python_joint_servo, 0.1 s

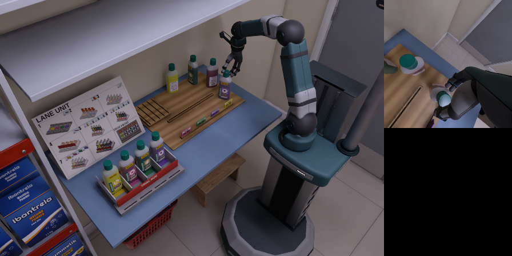R joints 108 26 95 59 79, -62 -498 1036, 60 -7 -80, -79 10 -60, 54, tips 15 12 125, 21 80 125, 4 81 125. Torso joints 647. Base. Camera 987 348 2022, -47 -50 -72, -73 68 1
arm.servo_j([1.882, 0.445, 1.665, 1.034, 1.380])
arm.gripper.move(0.054)
arm.move_thumb(0.015, 0.012, 0.125)
arm.move_index(0.021, 0.080, 0.125)
arm.move_middle(0.004, 0.081, 0.125)
torso.move(0.647)
base.move(0.000, 0.000, 0.000)

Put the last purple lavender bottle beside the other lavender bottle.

arm.servo_j([1.882, 0.443, 1.663, 1.037, 1.380])
arm.gripper.move(0.052)
arm.move_thumb(0.016, 0.013, 0.125)
arm.move_index(0.021, 0.081, 0.125)
